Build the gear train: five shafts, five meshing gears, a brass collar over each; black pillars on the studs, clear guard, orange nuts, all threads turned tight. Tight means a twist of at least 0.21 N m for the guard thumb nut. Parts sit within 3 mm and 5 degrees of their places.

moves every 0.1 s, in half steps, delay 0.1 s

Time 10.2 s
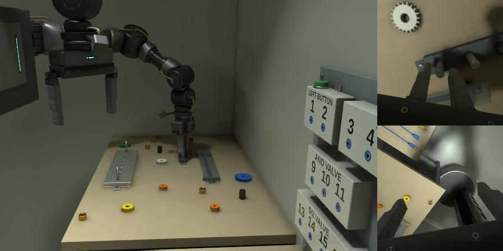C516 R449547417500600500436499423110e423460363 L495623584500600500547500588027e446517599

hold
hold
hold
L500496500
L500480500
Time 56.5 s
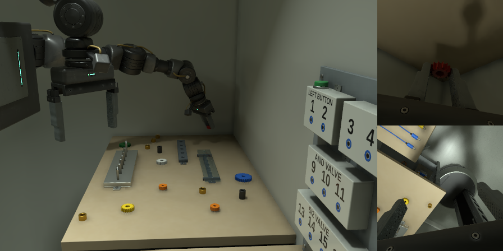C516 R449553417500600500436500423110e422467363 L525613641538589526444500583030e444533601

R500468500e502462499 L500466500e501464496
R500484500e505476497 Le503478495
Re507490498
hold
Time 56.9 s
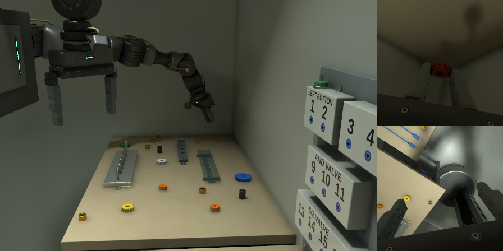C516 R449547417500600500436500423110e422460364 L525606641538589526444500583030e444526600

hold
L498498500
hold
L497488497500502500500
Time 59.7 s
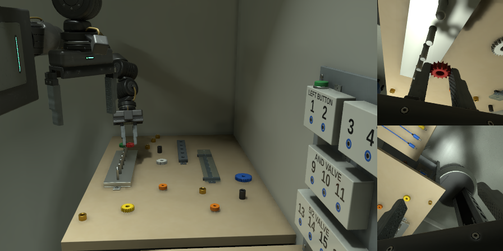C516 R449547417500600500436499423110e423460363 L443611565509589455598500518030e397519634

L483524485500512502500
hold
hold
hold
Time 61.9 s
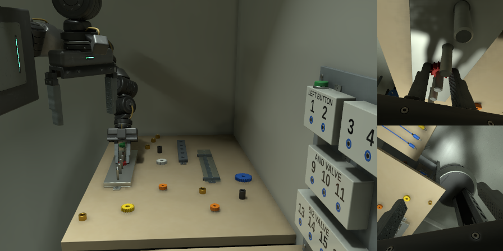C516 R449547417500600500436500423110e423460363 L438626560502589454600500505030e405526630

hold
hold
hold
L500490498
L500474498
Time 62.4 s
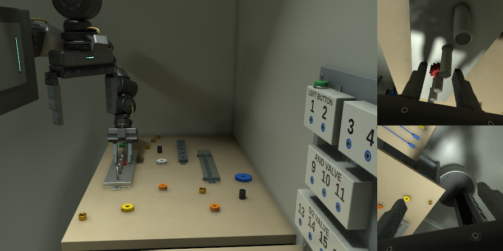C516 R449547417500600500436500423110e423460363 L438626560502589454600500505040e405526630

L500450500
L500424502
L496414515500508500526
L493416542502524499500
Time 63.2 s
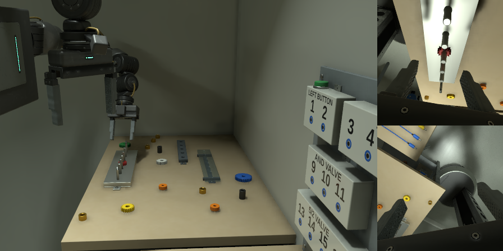C516 R449547417500600500436500423110e423460363 L436606571494590456599499483066e396517634

L486516618506564500500e514492493
L484514618507564498500e521494497
L484516618507566498500
L484516618507566496500
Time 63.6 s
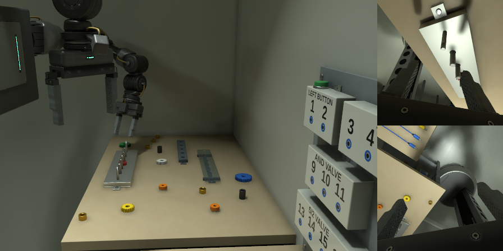C516 R449547417500600500436500423110e423460363 L434609593478591466584499445066e397516634

L484516618505564495500
L484518620505564495500
L484532610505558495500
L487556590505550497500
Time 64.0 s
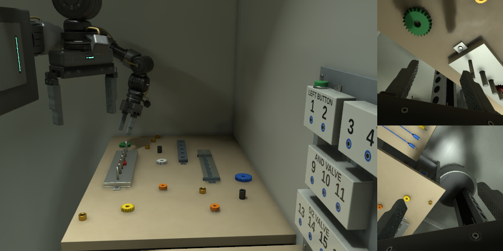C516 R449547417500600500436500423110e423460363 L431612615470593479554499416066e400516633

L492570562503534497500
L497566534502520499500
L499544512
L500522502
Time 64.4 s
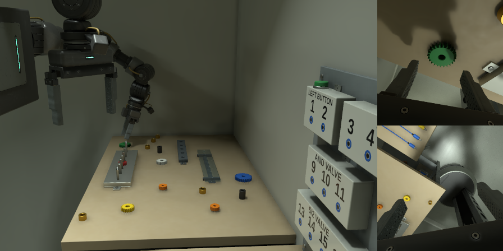C516 R449547417500600500436500423110e423460363 L429623628468594488532499405066e404520631

hold
hold
hold
L499506498500498500500
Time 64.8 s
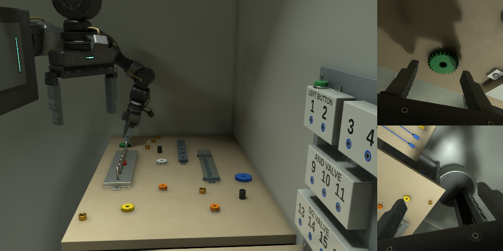C516 R449547417500600500436500423110e423460363 L429626629468594489532500405066e405521631

L498514493
L496524493500498500500
L497528495
L499524498500498500500
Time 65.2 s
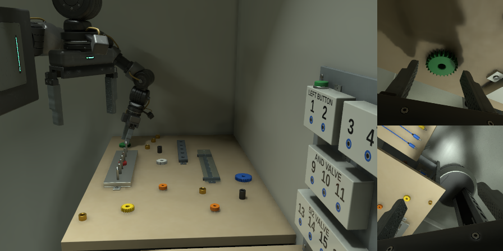C516 R449547417500600500436499423110e423460363 L429628628468594489532500405066e406522630

L500514498500498500460
L500504500500500500460
L500500500500500500460
L500500500500500500460
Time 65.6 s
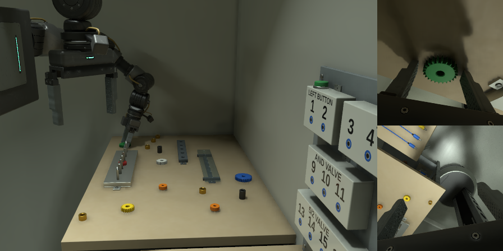C516 R449547417500600500436499423110e423460363 L429631627467594488533500406064e407524630

L500500500500500500460e502496499
L500500500500500500490e500492498
L500496500500500500490
L500482500500500500490
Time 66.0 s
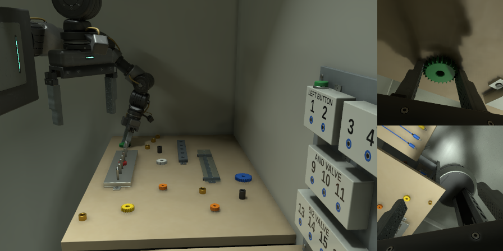C516 R449547417500600500436500423110e423460363 L429631627468594488533500406050e407523629

L500462500
L500434494500498500500
L500414484500492500500
L503416455500478500500
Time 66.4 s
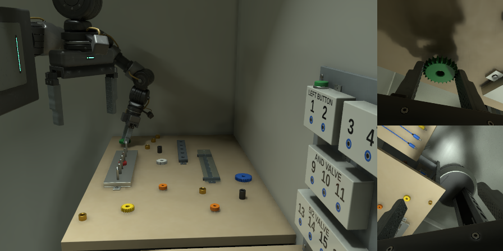C516 R449547417500600500436499423110e423460363 L429625627468594488533500406050e404520631

L507436423500464500500
L512462398500452502500
L515480384500446502500
L514490380498442501500
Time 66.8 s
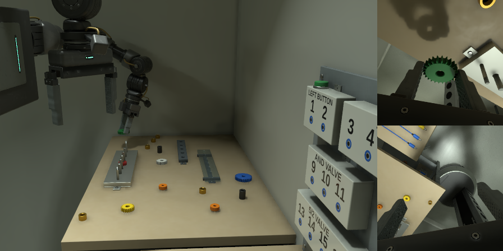C516 R449547417500600500436499423110e423460363 L430612615471594483551500414050e398516633

L515492378498442500500
L512492379498442500500
L512490379498442500500e509498498
L514490380498442500500e518498494
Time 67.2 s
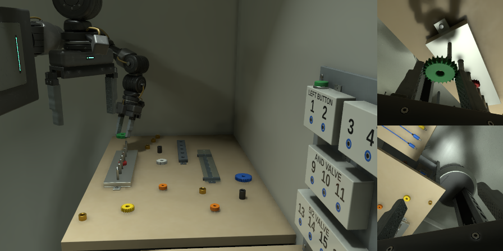C516 R449547417500600500436499423110e423460363 L433610593479594474579500439050e398517633

L515492378498442500500
L515492378498442500500
L514494380498442500500
L513506386498446500500
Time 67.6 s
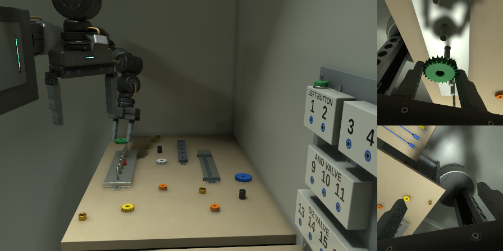C516 R449547417500600500436499423110e423460363 L436609571491594468596500472050e403517632

L512520398498450500500
L508534430498466500500e550524474
L503538466498482500500e530520481
L501530490
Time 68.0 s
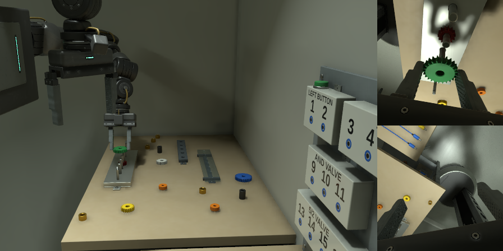C516 R449547417500600500436500423110e423460363 L438612552501594466600500503050e414522627

hold
hold
hold
hold
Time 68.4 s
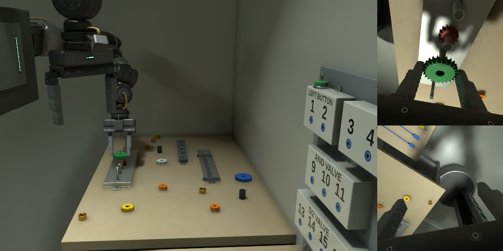C516 R449547417500600500436499423110e423460363 L438615551502594466600500506050e415523626

hold
L500502498
L502506499
L502512499
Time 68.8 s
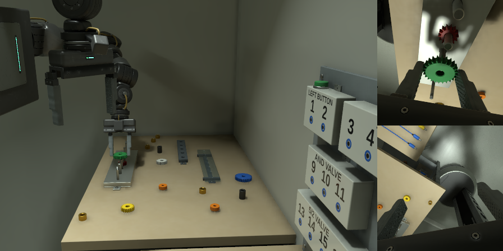C516 R449547417500600500436500423110e423460363 L438615550502594466600500506050e415523626

L502516499
L500526498
L498534500
L498536501
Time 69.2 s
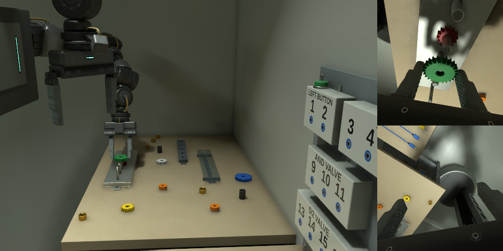C516 R449547417500600500436500423110e423460363 L439619550502594466600500506050e416525625

L500532502
L500526500
L500522500
hold
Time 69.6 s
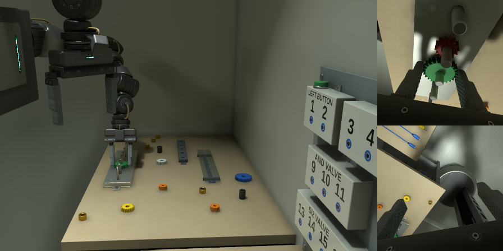C516 R449547417500600500436500423110e423460363 L439625550502594466600500506050e417528624

L500506500
hold
hold
L500502500500500500510
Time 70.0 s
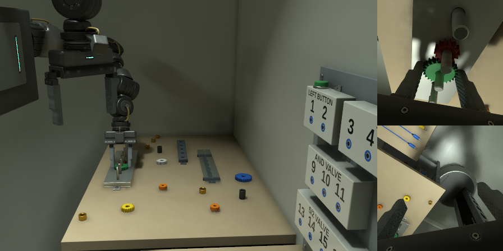C516 R449547417500600500436500423110e423460363 L439626550502594466600499506050e417529624

hold
hold
hold
L498490500
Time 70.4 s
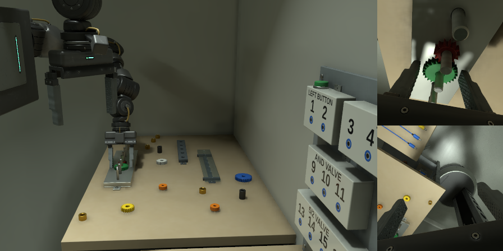C516 R449547417500600500436499423110e423460363 L439627550502594466600500506060e417529623

L498474500
L502448500
L505424503502500500500
L525426517508500502497
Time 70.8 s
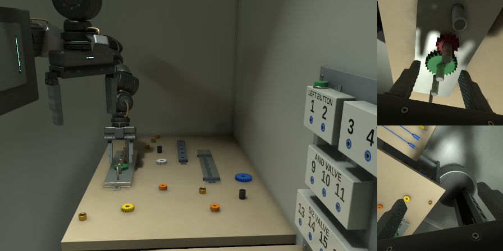C516 R449547417500600500436499423110e423460363 L439621550503594466600499506060e416527624

L552454540516500502500e523462489
L576490557522500502500e538470481
L590514567527500501500
L590528569526500503500
